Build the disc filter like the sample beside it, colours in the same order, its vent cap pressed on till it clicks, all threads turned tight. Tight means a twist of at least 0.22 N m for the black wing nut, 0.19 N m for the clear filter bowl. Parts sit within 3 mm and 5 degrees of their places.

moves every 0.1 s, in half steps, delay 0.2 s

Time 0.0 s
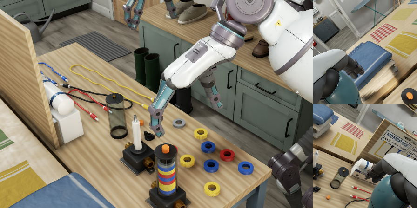C536 R491629542501600500411501455119t521486652i530630654m506630655e523629655 L508624413500600500590500544119t522514652i530370654m506370654e622629384

hold
R507500512 L503508510t500497501i500503501m500504500
R517498530500502500500 L509524529t500493501i500507501m500507500
R531496555500504500500 L515542552500502500500t500490501i500510501m500510500
R543496576500506500500 L521556571500504500500t500489500i500510500m500511500
R552498590500508500500 L524564582500506500500t500490500i500510500m500511500
R553496594500510500500 L524566584500506500500t500490500i500510500m500511500e502520496
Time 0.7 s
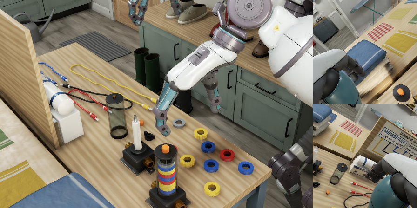C536 R498628555500600500409500458119t521486652i530630654m506630655e529632663 L512634425500600500591500542099t522502653i530383655m506382654e623633383

R552496592502512499500 L525568583500506500500t500489500i500511500m500511500
R553496591502512499500 L525570583502506499500t500494500i500509500m500505500
R552500590502510499500 L524572582502506499500t500495500i500504500m500505500
R549500589500508497500 L523570583502506499500t500499500i500499500m500501500
R544500578500506497500 L524568584502506499500t500492500i500503500m500503500e481520505
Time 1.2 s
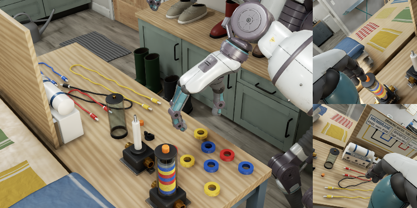C536 R511627577499600500406499467119t521486652i530630654m506630655e545638681 L518651445499600500592501538076t522491653i530396655m506393654e622640382

R535502560502506499500 L525568586502506499500t500499500i500501500
R518502534 L523570583500506500500t500497500i500502500
R505502512 L522574579500506500500t500501500
L521578574502506499500e466528516
L521582571502506499500e466530518
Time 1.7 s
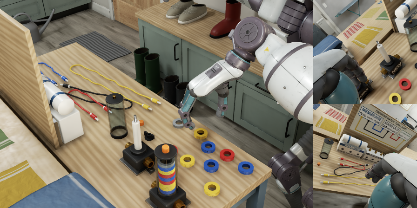C536 R518628590500600500405500470119t521486652i530630654m506630655e556643689 L525672469499600500595501533070t522487653i530397655m506396654e615647385

L518586565e466538518
L516590557500504500500e473546512
L512584539502504499500e484546509
R500500500 L505568522502504499500e494538505
L501542507
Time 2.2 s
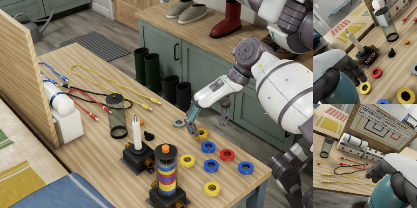C536 R518628590500600500405500470119t521486652i530630654m506630655e555643689 L530693483500600500596500529071t522487653i530397655m506396654e608657389

L501518502
hold
hold
hold
L500502500t500496500i500503500m500504500
L500508500t500495500i500504500m500505500
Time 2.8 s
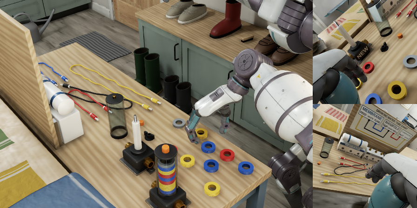C536 R518628590500600500405500470119t521486652i530630654m506630655e555643689 L530698484500600500596500528071t522487653i530397655m506396654e608661389

L500512500i500504500m500505500
L499512498t499496500i500505500m500505500
L499510498t500497500i500502500m500501500
L500510500t500488499i500508499m500504499
L500510500t500499500i500501500m500501500
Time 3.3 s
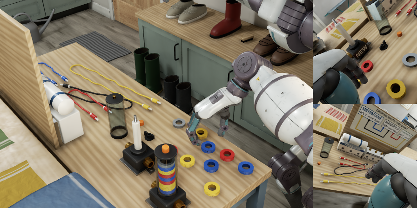C536 R518628590500600500405500470119t521486652i530630654m506630655e555643689 L530701484500600500596500528058t522481653i530403655m506402655e608662389

L500512500t500495500i500505500m500503500
L500512500t500505500i500498500m500500501
L500512500t500503500i500498500
L500512500m500499500
L500512500
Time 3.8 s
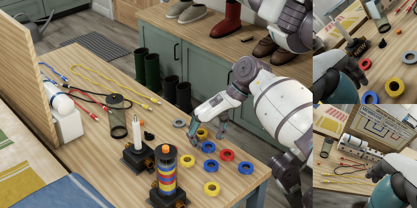C536 R518628590500600500405500470119t521486652i530630654m506630655e555643689 L530704484500600500596500528054t522479653i530405655m506404655e608664389

L500510500
L499510498
L499510498
L500508500
L500508500
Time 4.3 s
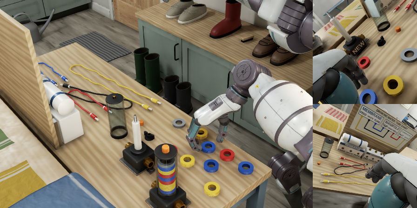C536 R518628590500600500405500470119t521486652i530630654m506630655e555643689 L530707484500600500596500528055t521480653i530404655m506404655e609666389

L500508500
L500508500
L500506500
L500508500e500498500
L500508500
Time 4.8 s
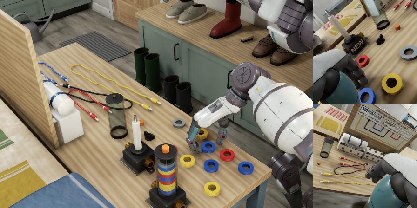C536 R518628590500600500405500470119t521486652i530630654m506630655e555643689 L530709484500600500596500528055t521480653i530404655m506404655e609667389

L500508500
L500500500
Lt500501500
hold
hold
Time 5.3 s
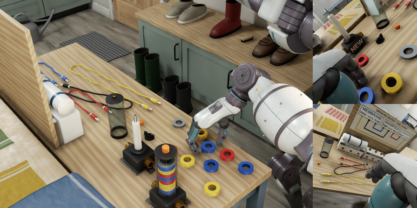C536 R518628590500600500405500470119t521486652i530630654m506630655e555643689 L530709484500600500596500528056t521480653i530404655m506404655e609667389

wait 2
L502502499t500496500i500504500m500504500
L502504499498500501500t500493500i500507500m500507500
Lt500490500i500510500m500510500
Lt500488500i500511500m500511500
Lt500489500i500506500m500505500
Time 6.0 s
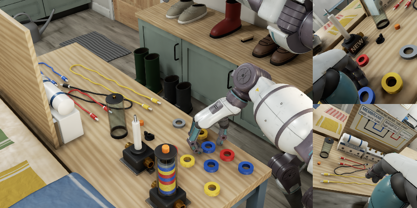C536 R519628590500600500405500470119t521486652i530630654m506630655e555643689 L530709484500600500596500528046t521477653i530410655m506410655e609667389

Lt500490500i500506500m500505500
Lt500498499i500502499m500501499
Lt500495499i500504499m500502499
L499502498t501492497i500506498m500503498
L499482498t501491498m500503499
L493456498t501489498i500507499m500504499
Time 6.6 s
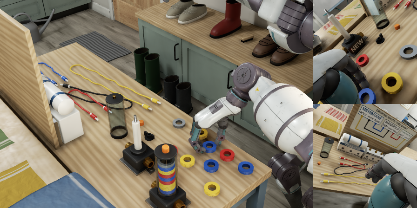C536 R518628590500600500405500470119t521486652i530630654m506630655e555643689 L530709484500600500596500528036t521473653i530416655m506416654e609667389

L472430495
L453418490e475452513
L436416486e470448517
L426418484e469454519
L423422483e467460520
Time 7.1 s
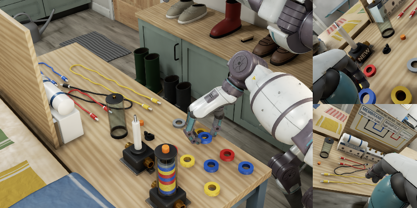C536 R518628590500600500405500470119t521486652i530630654m506630655e555643689 L523694482500600500596500528035t522472653i530416655m506416654e604657391

L421426483e465458524
L419428482
L419428482
L418432483
L418430483
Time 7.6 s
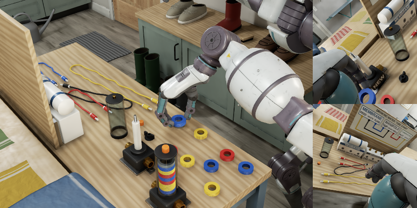C536 R518628590500600500405500470119t521486652i530630654m506630655e555643689 L499672477500600500596500528035t522472653i530416655m506416654e595647397

L419432482e465462532
Re500502500 L422436482e466458537
L436450486e473466530
L453462490e478476524
Re499504498 L476486494
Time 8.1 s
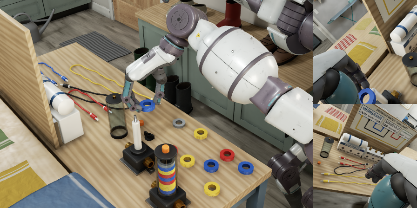C536 R518628590500600500405500470119t521486652i530630654m506630655e555642689 L480656473501600500596499528035t522472653i530416655m506416654e585637406

hold
hold
hold
hold
hold
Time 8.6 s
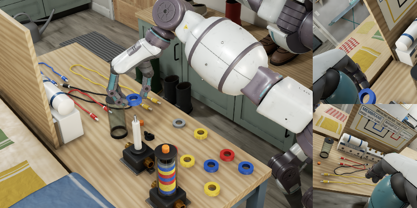C536 R518628590500600500405500470119t521486652i530630654m506630655e555643689 L475653472500600500596501528035t522472653i530416655m506416654e584636408

L498520501
L497544503
L497564503
L498570501
L500560500
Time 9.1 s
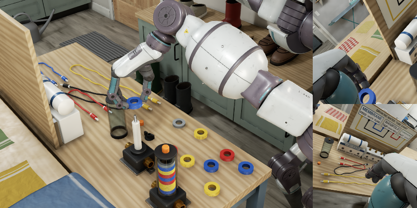C536 R518628590500600500405500470119t521486652i530630654m506630655e555643689 L475659473499600500596501528035t522472653i530416655m506416654e584640407

L499542498
L500532500
L501536502
L500554500e505524493
L499570498e505530493
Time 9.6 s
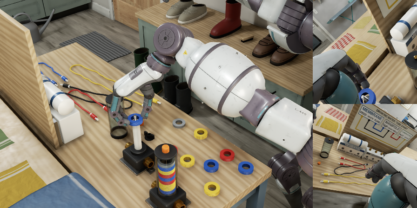C536 R518628590500600500405500470119t521486652i530630654m506630655e555643689 L475673473499600500596501528035t522472653i530416655m506416654e585648405

L499580498e506538495
L500578500e506540495
L500566500
L500550500
L497522500
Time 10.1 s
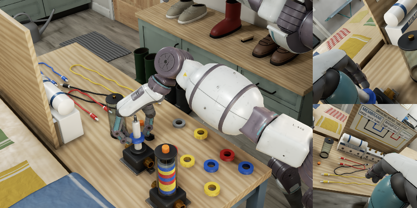C536 R518628590500600500405500470119t521486652i530630654m506630655e555643689 L475690473499600500596501528035t522472653i530417655m506417654e587658404

L500508500
hold
hold
Lt500493499i500505499m500502500
L500498500t500497500i500502500m500501500
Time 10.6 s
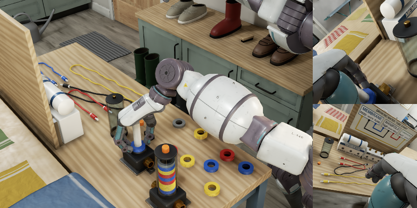C536 R518628590500600500405500470119t521486652i530630654m506630655e555643689 L475695473499600500596501528035t521472653i530417655m506417654e587659404

Lt500501500i500499500m500499500
L500498500
L500494500t500501500i500499500m500499500
L500484500i500499500m500499500
L500466500t500503500i500497500m500497500
L500446500t500506500i500492500m500492500e495468504
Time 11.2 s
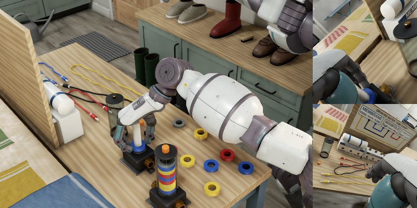C536 R518628590500600500405500470119t521486652i530630654m506630655e555643689 L475693473499600500596501528039t521475653i530415655m506415655e587658404

L500422500t500508500i500489500m500489500e492452506
L501400502t500510500i500488500m500488500e491442511
L504390505t500511500i500488500m500488500e490440513
Re500502500 L511390507t500507500e493440514
L534414519t500503500
